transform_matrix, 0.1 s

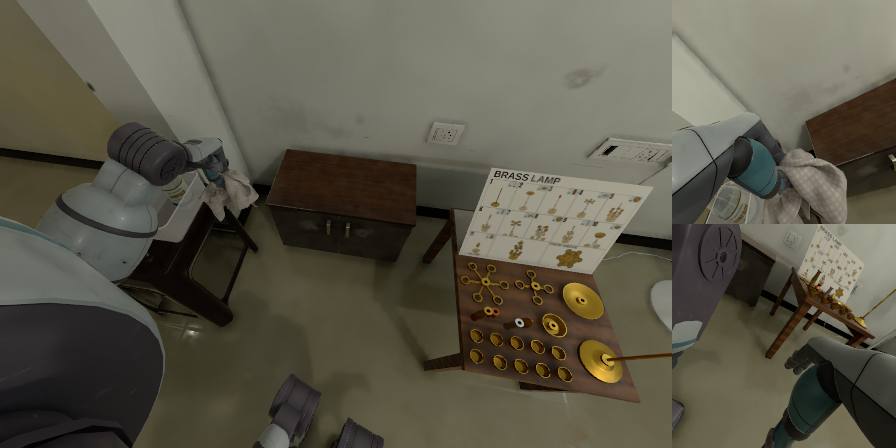R 107 -302 341, 1 0 -100, 100 0 1, 119, tips 21 -14 152, 30 130 154, 6 130 155. L 489 529 698, 8 5 -100, -84 -53 -9, 0, tips 20 -47 154, 30 -64 155, 6 -61 152. Base. Head 30 58. Camera 238 35 1214, 46 26 -85, 50 -87 0
right matrix: -0.002 1.000 0.005 0.107 1.000 0.002 0.000 -0.302 0.000 0.005 -1.000 0.341; gripper: 0.119; thumb: 0.021 -0.014 0.152; index: 0.030 0.130 0.154; middle: 0.006 0.130 0.155
left matrix: 0.534 -0.842 0.076 0.489 -0.846 -0.531 0.054 0.529 -0.005 -0.093 -0.996 0.698; gripper: 0.000; thumb: 0.020 -0.047 0.154; index: 0.030 -0.064 0.155; middle: 0.006 -0.061 0.152
base: 0.000 0.000 0.000
head: 0.524 1.014

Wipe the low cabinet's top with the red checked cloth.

right matrix: -0.002 1.000 0.006 0.107 1.000 0.002 0.000 -0.303 0.000 0.006 -1.000 0.341
left matrix: 0.533 -0.842 0.078 0.489 -0.846 -0.531 0.054 0.529 -0.004 -0.095 -0.996 0.698; thumb: 0.026 -0.085 0.136; index: 0.028 -0.037 0.142; middle: 0.007 -0.053 0.148
base: -0.018 -0.003 0.099
head: 0.522 1.014
